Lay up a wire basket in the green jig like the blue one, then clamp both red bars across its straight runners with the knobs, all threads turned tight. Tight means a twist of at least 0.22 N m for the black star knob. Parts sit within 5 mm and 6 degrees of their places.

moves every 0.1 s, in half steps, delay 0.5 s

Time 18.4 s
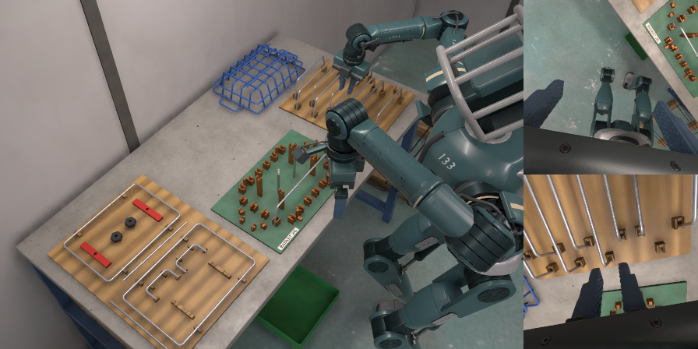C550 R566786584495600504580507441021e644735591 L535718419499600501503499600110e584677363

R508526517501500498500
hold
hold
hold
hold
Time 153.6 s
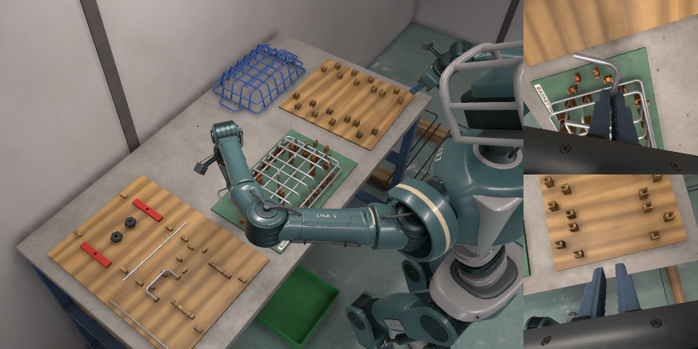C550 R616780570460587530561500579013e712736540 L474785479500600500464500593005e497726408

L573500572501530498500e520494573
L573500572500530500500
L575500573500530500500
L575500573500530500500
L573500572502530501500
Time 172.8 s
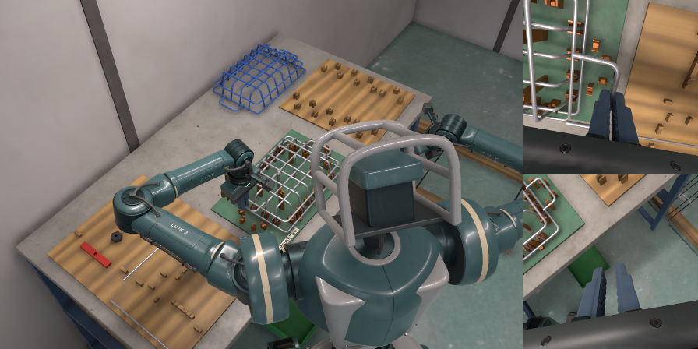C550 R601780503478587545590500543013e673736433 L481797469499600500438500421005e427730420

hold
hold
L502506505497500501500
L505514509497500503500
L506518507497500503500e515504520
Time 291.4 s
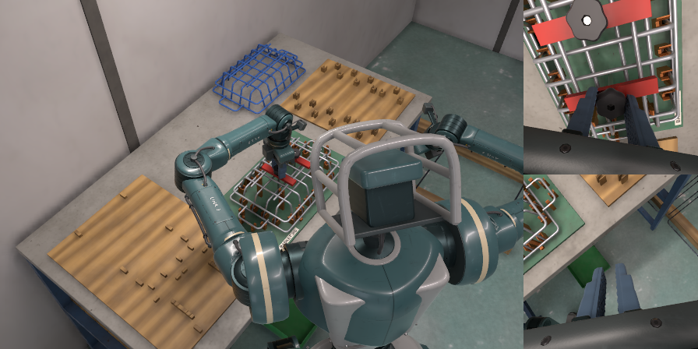C550 R601780503478587545590500544013e673736433 L505794500500600500544500410033e455730446

L500500500500610500500
L500500500500612500500
L500500500500612500500
L500500500500612500500
L500500500500612500500e502494501
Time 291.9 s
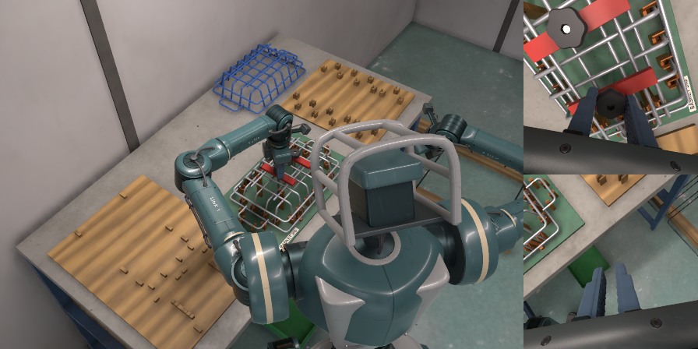C550 R601780503478587545590500544013e673736433 L505794500500600500513500401032e455730446

L500498500500610500500
L500498500500610500500
L500498500500612500500
L500498500500612500500
L500498500500612500500
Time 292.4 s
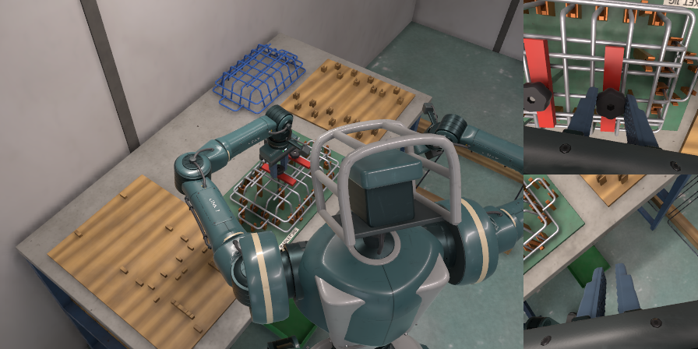C550 R601780503478587545590500543013e673736433 L505794500500600501416500446032e455731446

L500498500500610500500
L500498500500612500500
L500498500500612500500
L500498500500612500500
L500498500500610500500
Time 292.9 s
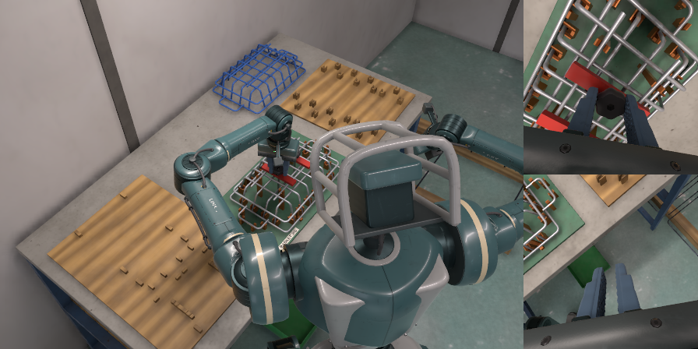C550 R601780503478587545590500544013e673737433 L505795500500600501410499544032e454732446

L500498500500610500500
L500498500500612500500
L499498502500612500500e502496501
L499498502500612500500
L499498502500612500500
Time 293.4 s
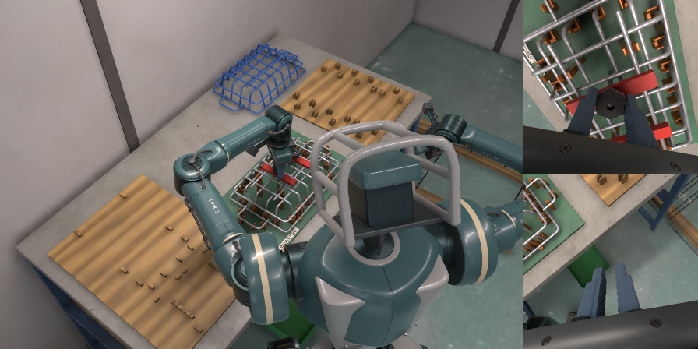C550 R601780503478587545590500544013e673737433 L505795500500600501492499600032e454733446

L499498502500612500500
L499498502500610500500
L499498502500610500500
L499498502500610500500
L499498502500604500500
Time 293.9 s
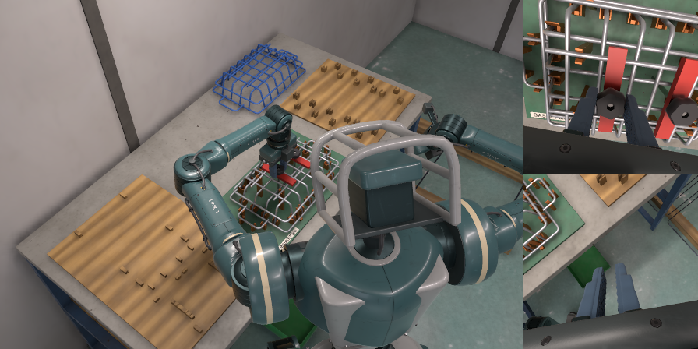C550 R601780503478587545590500544013e673736433 L505795500500600500581500559032e454733446

L499498502500566500500
L499498502500524500500
hold
hold
L499498502502500501510
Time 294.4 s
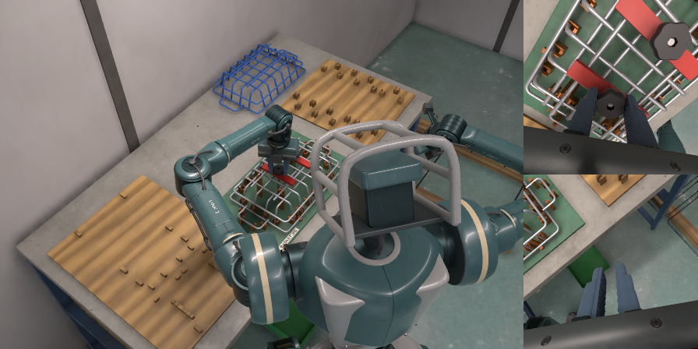C550 R601780503478587545590500544013e673736433 L505795500500600500593500462032e455734446

L499498502500500500509
hold
hold
L501500498500474500500
L500500500502432501500e499492497
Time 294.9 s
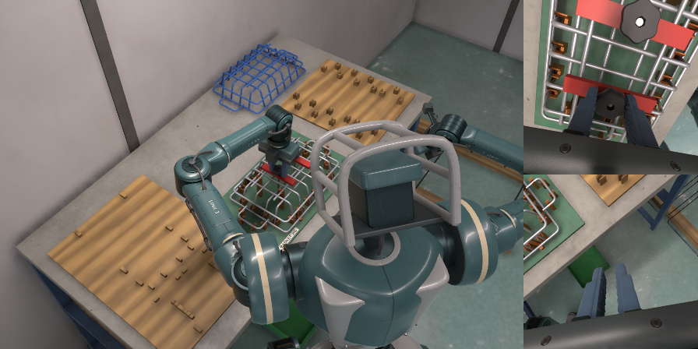C550 R601780503478587545590500544013e673736433 L505795500500600501583501444033e455734446

L498500499502400501500
L498500499500390500500
L498500499498388499500
L500500500500390500500
L501500498500390500500
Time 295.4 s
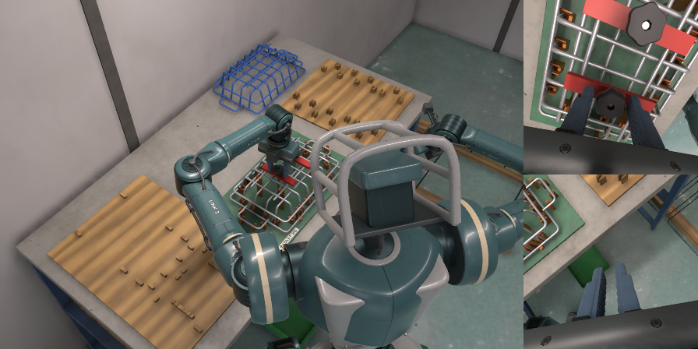C550 R601780503478587545590500544013e673736433 L505794501500600501594501465041e455733446

L501500498500388500500
L500500500500388500500
L500502500500388500500e502494501
L500500500500390500500
L500498500502390501500
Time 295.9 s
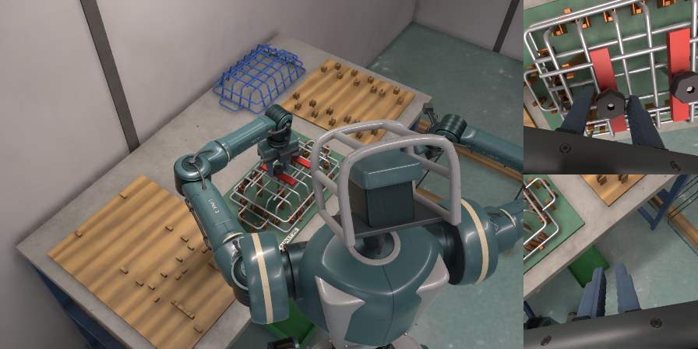C550 R601780503478587545590500544013e673736433 L505794500499600501579500561041e455733446

L501500498502388501500
L501500498501388498500
L500500500501388498500
L500500500500388500500
L502500501500388500500
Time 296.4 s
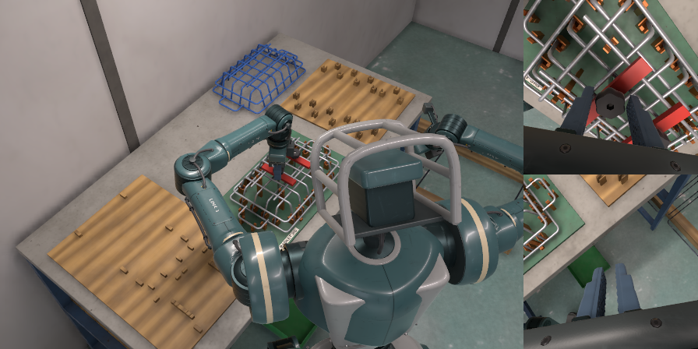C550 R601780503478587545590500544013e673736433 L505794500499600500489500599041e455732446

L502500501500390500500e504492502
L500500500500390500500
L500500500500390500500
L500500500500388500500
L500500500500388500500
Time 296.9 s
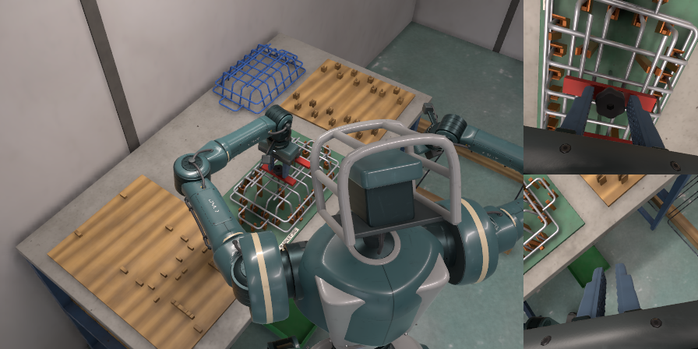C550 R601780503478587545590500544013e673736433 L505794500500600501409499541041e454732446

L500500500500390500500
L500500500500388500500
L499500502500388500500
L499500502500390500500e504488502
L500500500500390500500
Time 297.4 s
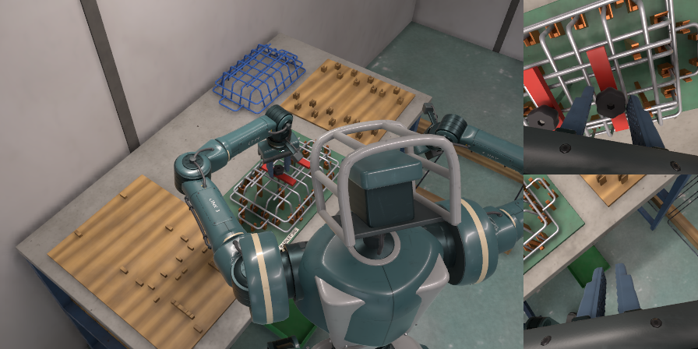C550 R601780503478587545590500544013e673736433 L505794500500600500412500452041e455731446

L500498500500388500500
L500500500500412500500
L500500500500458500500
L500500500500490500500
L500500500
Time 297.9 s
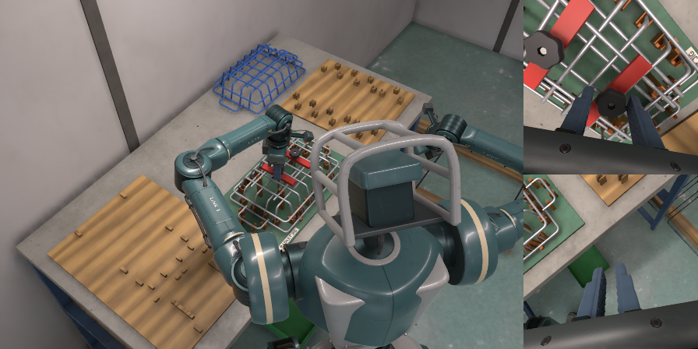C550 R601780503478587545590500543013e673736433 L505794500500600501506501400041e455730446

hold
L500500500500500500460
hold
hold
hold
hold
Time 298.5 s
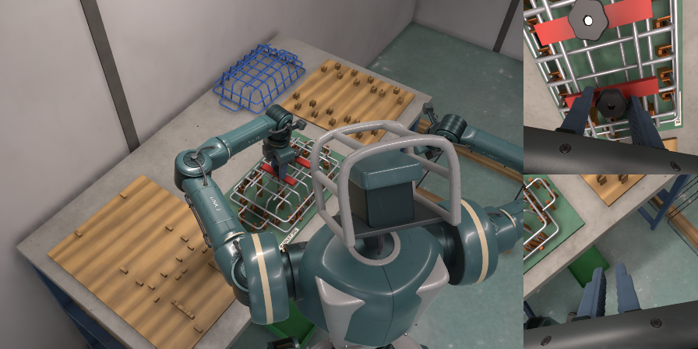C550 R601780503478587545590500544013e673736433 L505794501500600501544501410041e455729446

hold
L499500502500524500500
L500500500500568500500
L500500500500600500500
L500500500500610500500
L500500500500612500500
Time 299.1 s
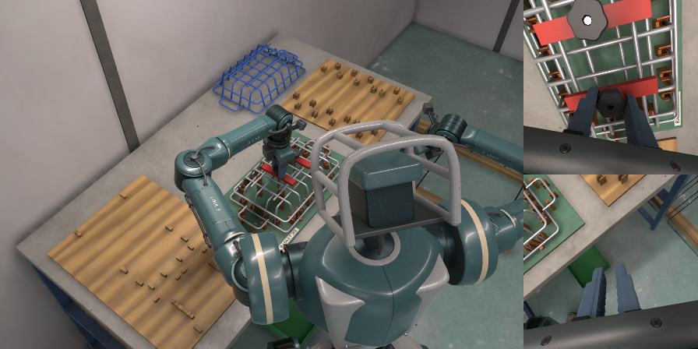C550 R601780503478587545590500544013e673736433 L505794500500600501544501410032e455729446

L500500500500612500500
L500500500500612500500
L500500500500612500500
L500500500500612500500
L500500500500610500500
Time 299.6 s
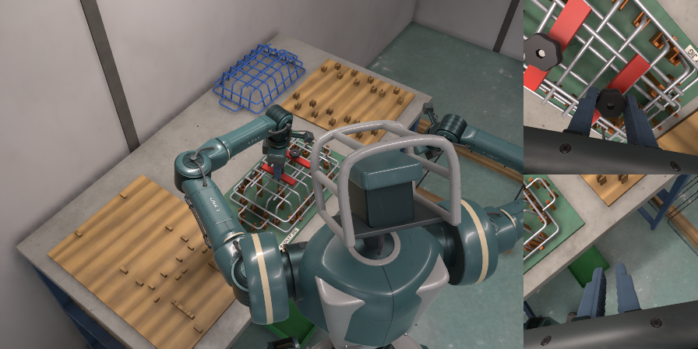C550 R601780503478587545590500544013e673736433 L505794500500600501463500407032e455731446

L500500500500612500500
L500500500500612500500
L500500500500612500500
L500500500500612500500e502494501
L500500500500610500500
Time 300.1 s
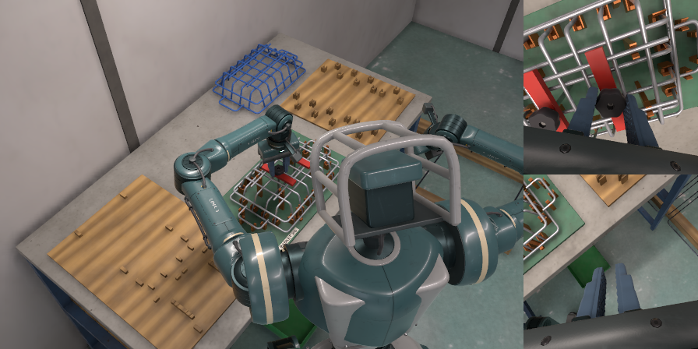C550 R601780503478587545590500544013e673736433 L505794500500600501401500484032e454732446

L500500500500612500500
L500500500500612500500
L500500500500612500500
L500500500500612500500
L500500500500612500500
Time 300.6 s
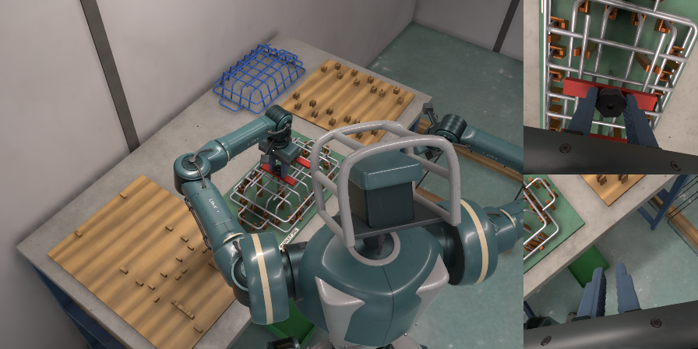C550 R601780503478587545590500543013e673737433 L505794500500600500428500569032e454732446

L500500500500610500500
L500500500500610500500
L500500500500612500500
L500498500500612500500
L500498500500612500500
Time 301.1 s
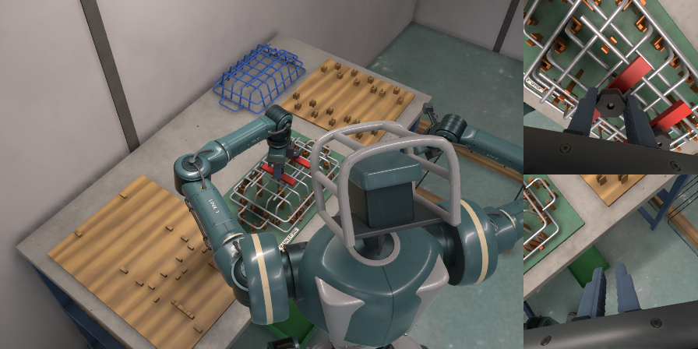C550 R601780503478587545590500544013e673737433 L505794500500600500532500595032e454733446

L500498500500612500500e502492501
L500498500500612500500
L500498500500612500500
L500498500500586500500
L499498502500542500500
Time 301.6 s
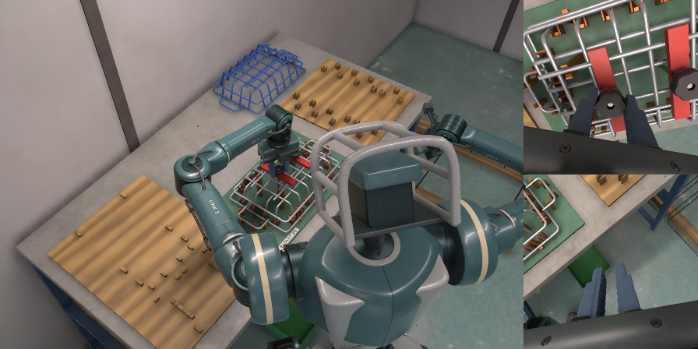C550 R601780503478587545590500544013e673737433 L505794500500600500595500531032e454734446

L499498502500512500500
hold
hold
L499498502500498500510
L499498502500498500509
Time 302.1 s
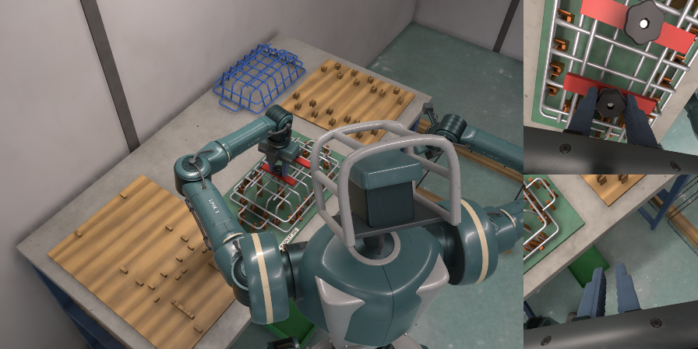C550 R601780503478587545590500544013e673736433 L505795500500600500583501445032e455733446

hold
hold
L501502498500476500500
L501502498500432500500
L498500499500400500500
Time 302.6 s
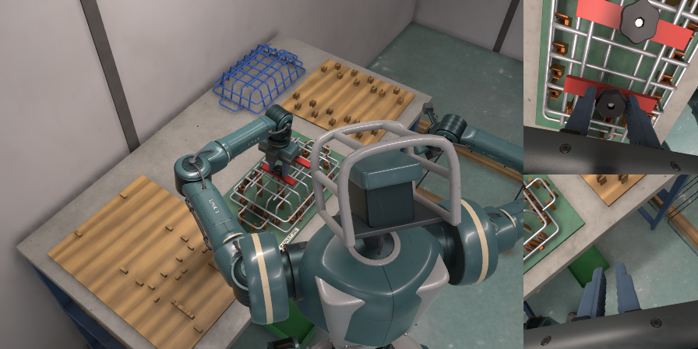C550 R601780503478587545590500544013e673736433 L505794501500600501583501444042e455733446

L498500499500390500500
L498500499500388500500
L500500500500388500500
L500500500500390500500
L500500500500390500500
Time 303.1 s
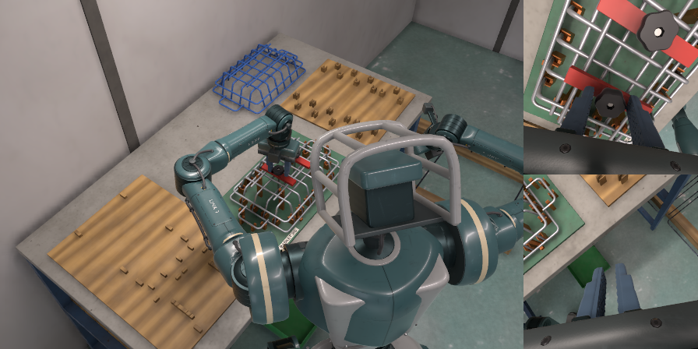C550 R601780503478587545590500543013e673736433 L505794500500600501599500483041e455733446

L500500500500388500500e502494501
L501500498500388500500
L501500498500388500500
L500500500502390501500
L500500500502390501500
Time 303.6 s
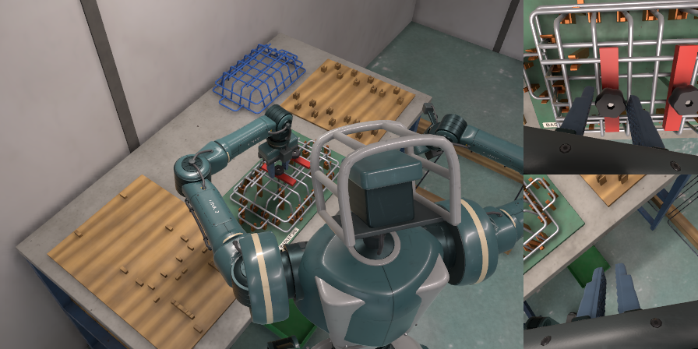C550 R601780503478587545590500544013e673736433 L505794500499600500565500576041e455733446

L500498500500388500500
L500498500501388498500
L502500501500390500500e499492497
L503500499500390500500
L502500501500388500500
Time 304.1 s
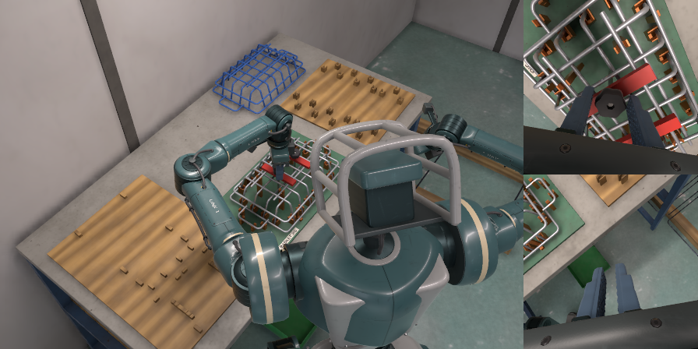C550 R601780503478587545590500544013e673736433 L505794500499600501469499595041e455733446

L500500500500388500500
L500502500500388500500
L500500500500388500500
L500500500500390500500
L500500500500390500500
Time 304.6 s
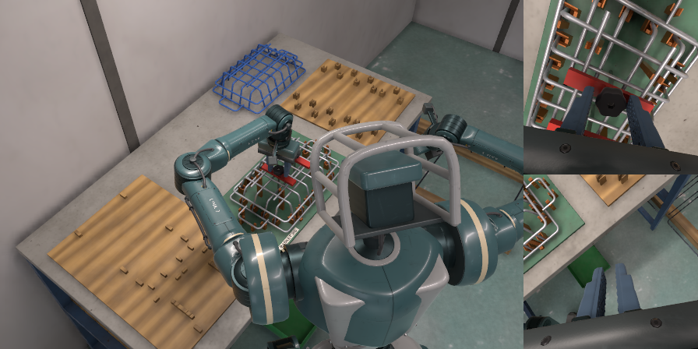C550 R601780503478587545590500544013e673737433 L505794500500600500403500522041e455732446

L500500500500388500500
L499500502500388500500
L499500502500390500500e502492501
L500500500500390500500
L500500500500388500500
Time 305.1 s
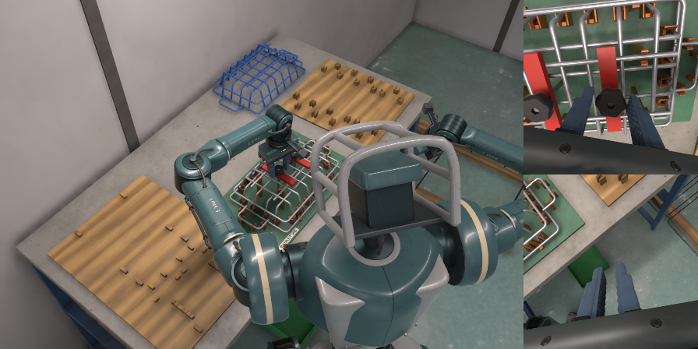C550 R601780503478587545590500544013e673737433 L505794500500600500423500436041e455731446

L500500500500412500500
L499500502500456500500
L500500500
hold
hold
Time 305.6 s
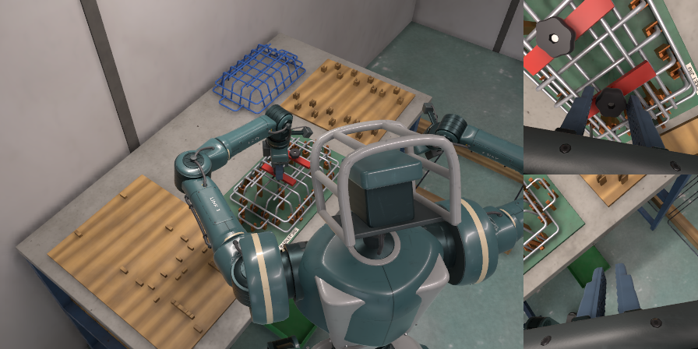C550 R601780503478587545590500544013e673736433 L505794500500600501516501401041e455730446

L500500500500500500460
hold
hold
hold
hold
hold
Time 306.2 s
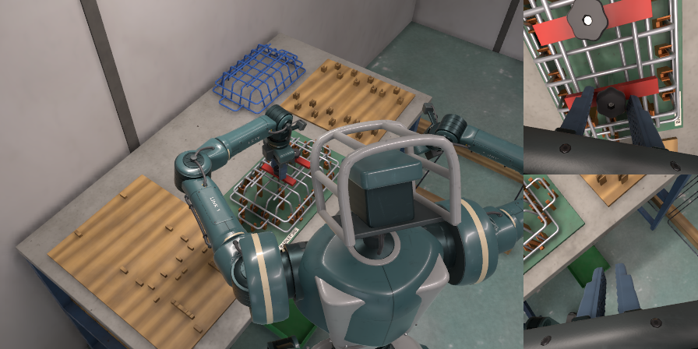C550 R601780503478587545590500544013e673736433 L505794500500600501544501410041e455730446

L499500502500524500500
L499500502500564500500
L500500500500594500500
L500500500500604500500
L500500500500604500500
L502500501500604500500
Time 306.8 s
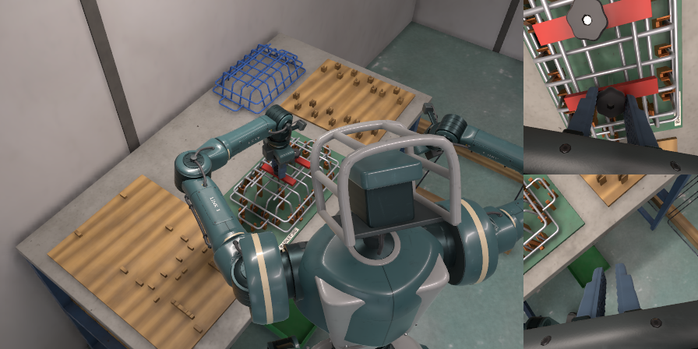C550 R601780503478587545590500544013e673736433 L505794500500600500544500410032e455730446

L502498501500604500500
L502498501500604500500
L500498500500604500500e502492501
L500498500500604500500
L500498500500604500500
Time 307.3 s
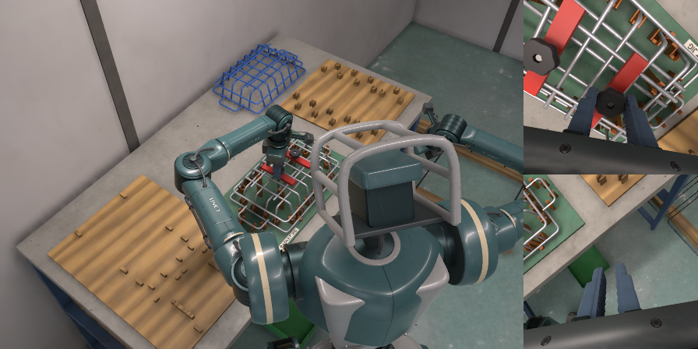C550 R601780503478587545590500544013e673736433 L505794500500600500468500405032e455731446

L500498500500604500500
L500498500500604500500
L500498500500606500500
L501498498500606500500
L501498498500604500500
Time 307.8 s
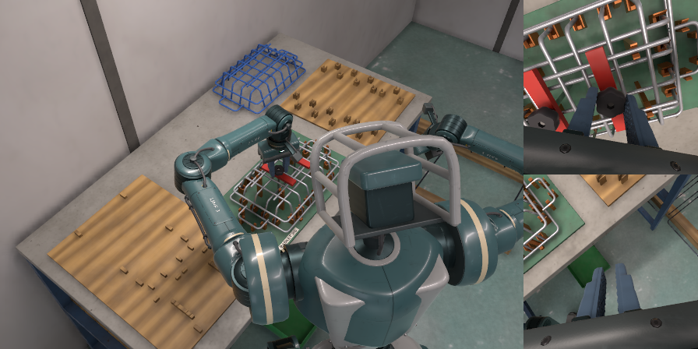C550 R601780503478587545590500543013e673737433 L505795500500600500402500482032e455731446

L500498500500604500500
L500498500500604500500
L500498500500604500500
L500498500500604500500
L500498500500604500500
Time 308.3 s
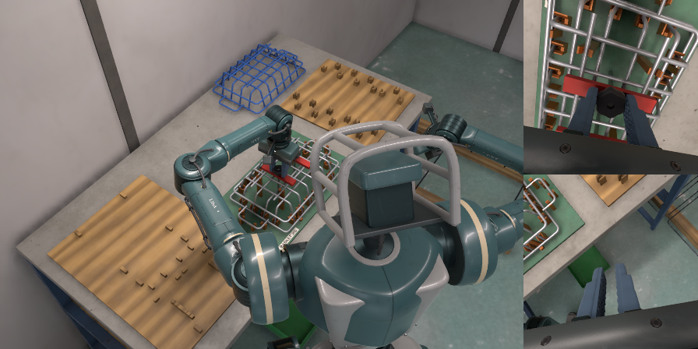C550 R601780503478587545590500544013e673737433 L505795500500600500423499563032e454732446

L500498500500604500500
L500498500500604500500e500496500
L500498500500604500500
L500498500500604500500
L500498500500604500500
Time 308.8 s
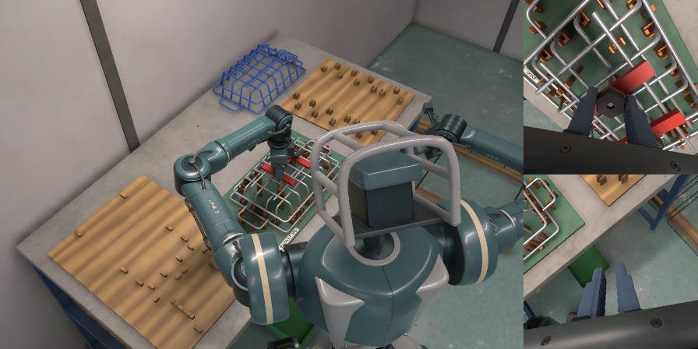C550 R601780503478587545590500544013e673737434 L505795500500600501507499600032e454733446

L500498500500582500500
L500498500500542500500
hold
hold
hold
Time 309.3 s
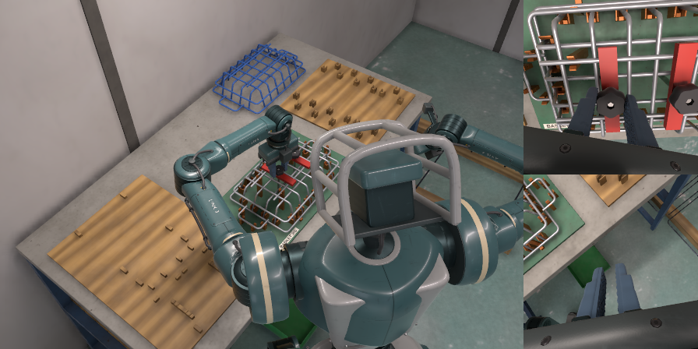C550 R601780503478587545590500544013e673736433 L505795500500600501590500543032e454733446

hold
L500496500
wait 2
L500496500500536500500
L500496500500572500500
L500496500500586500500
L500496500500582500500
L500496500500552500500
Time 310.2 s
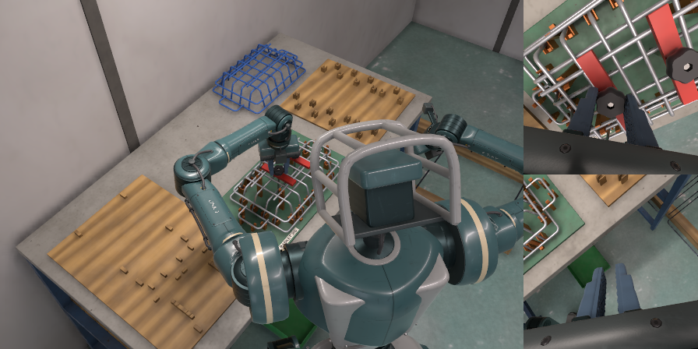C550 R601780503478587545590500544013e673736433 L505795500500600501599500516032e454734446

L499496502500520500500
hold
hold
L500496500500500500510
L500496500500500500509
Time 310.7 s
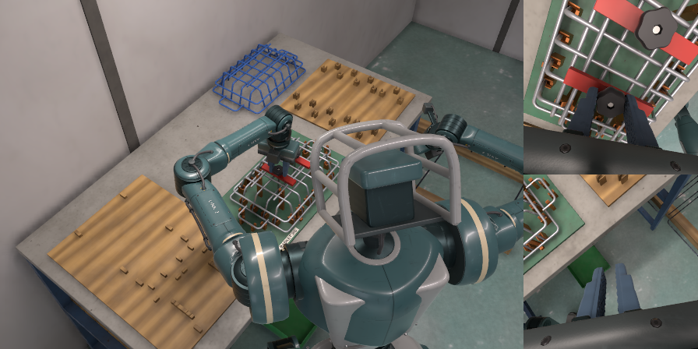C550 R601780503478587545590500544013e673736433 L505795500500600501589500455032e454734446

L500496500
hold
L500502500500494500500
L500502500500462500500
L500500500500426500500
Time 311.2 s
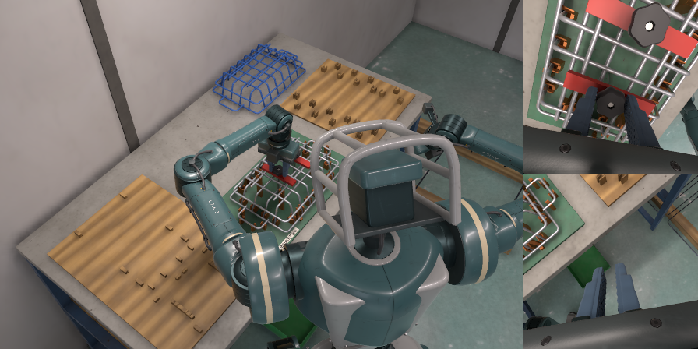C550 R601780503478587545590500544013e673736433 L505794500500600501589501453041e454734446

L498500499500410500500e499494502
L499500497500408500500
L501500498500406500500
L500502500500404500500
L500500500500406500500
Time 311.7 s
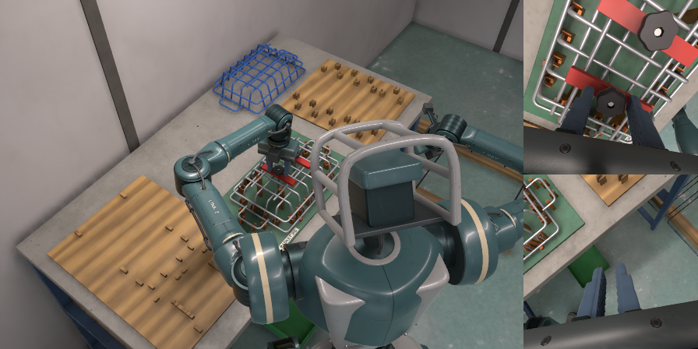C550 R601780503478587545590500544013e673736433 L505794501500600501598500479041e455734446

L500500500500406500500
L501500498500406500500
Re499500502 L501500498500406500500e500492500
L500500500500406500500
L500500500500412500500
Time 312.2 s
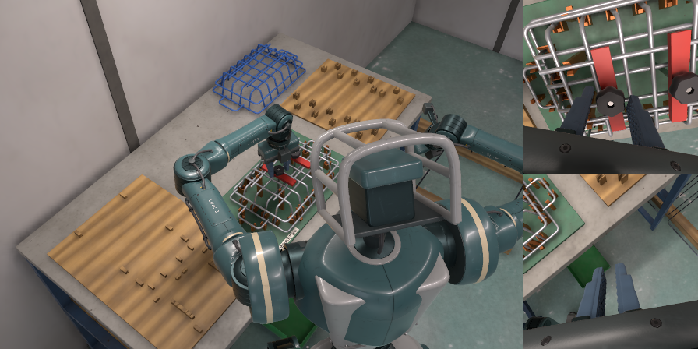C550 R601780503478587545590500544013e673736433 L505794500500600501579500561041e454733446

L500498500500444500500
hold
L500500500
hold
L500500500500500500500
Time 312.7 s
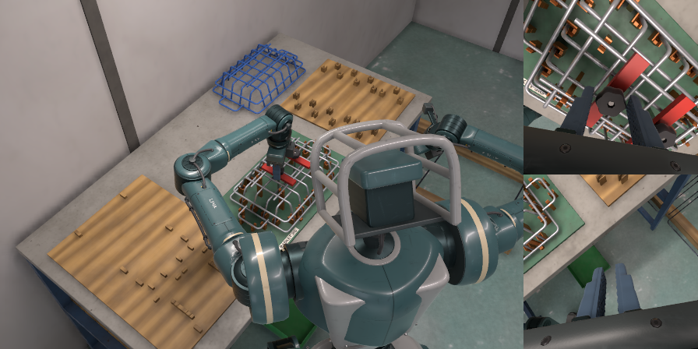C550 R601780503478587545590500543013e673736433 L505794500499600500513500599041e455732446

hold
L500500500500500500460
hold
hold
hold
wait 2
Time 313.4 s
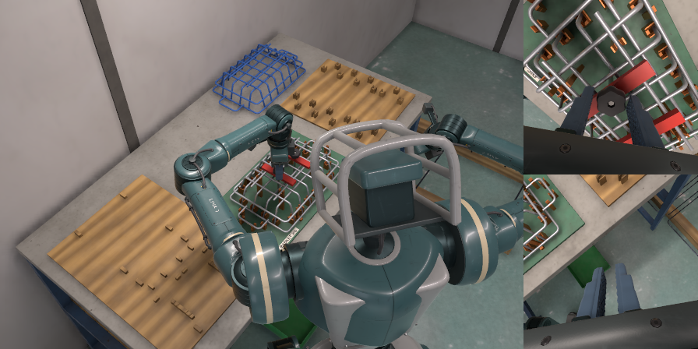C550 R601780503478587545590500544013e673736433 L505794500499600500496500600039e455732446

L500500500500514500500
L500500500500540500500
L500500500500546500500
L498500499500528500500
hold
hold
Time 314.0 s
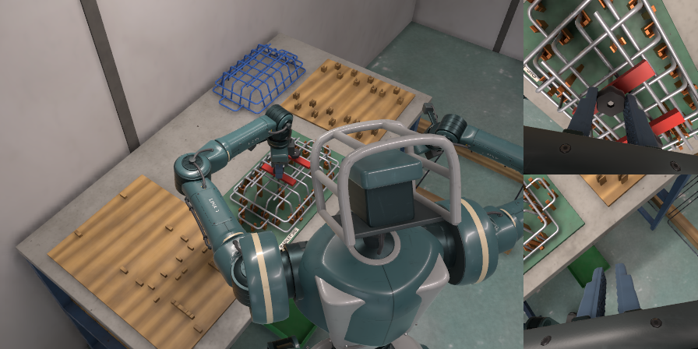C550 R601780503478587545590500544013e673736433 L505794500499600500500500600032e455732446

L501500498500502500512
hold
L500500500
hold
L500496500
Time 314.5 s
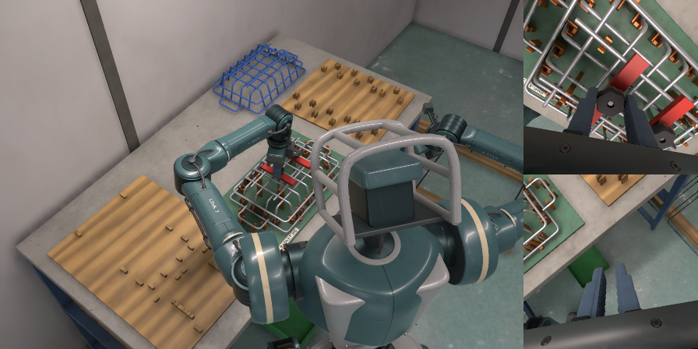C550 R601780503478587545590500544013e673736433 L505794500499600501520499598032e454732446

L500480500
L501462503
L512456517
L525462531
L535478544500502500500
L541496551
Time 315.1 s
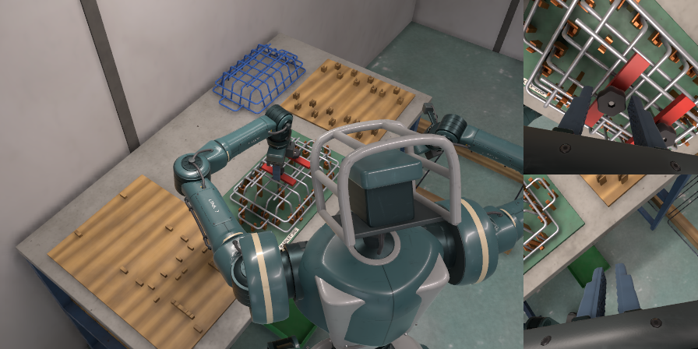C550 R601780503478587545590500544013e673736433 L505793500499600501521500598044e454732446

L537506550500502500500
L531506543
L525504533
L519504526502502501500
hold
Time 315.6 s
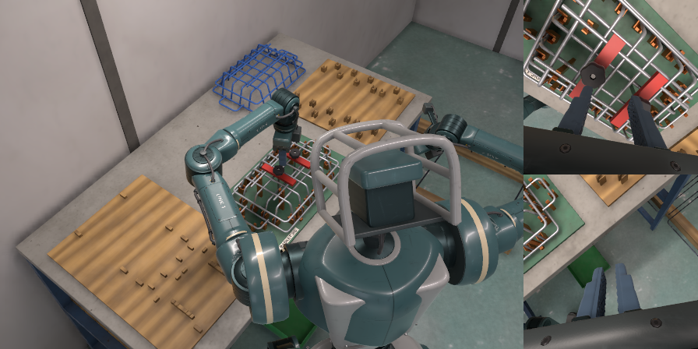C550 R601780503478587545590500543013e673736433 L512785509500600500522500598044e465729450

L503502503
L500500500
hold
hold
hold
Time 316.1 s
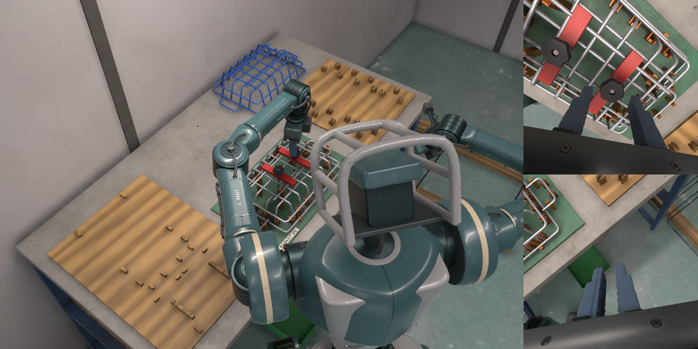C550 R601780503478587545590500543013e673736433 L518786517499600500523500597044e478730454

hold
L500502500
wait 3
L500514500498498499500
L500528500499496497500
L500534500
L498530499
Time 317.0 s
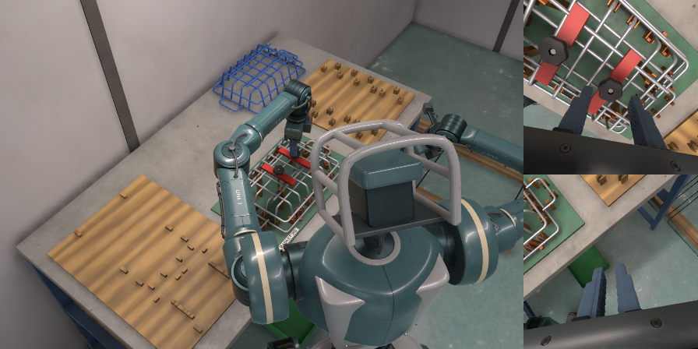C550 R601780503478587545590500544013e673736433 L518786517499600501523499597044e477730454

L500524500
L500518500
hold
L500502500
hold
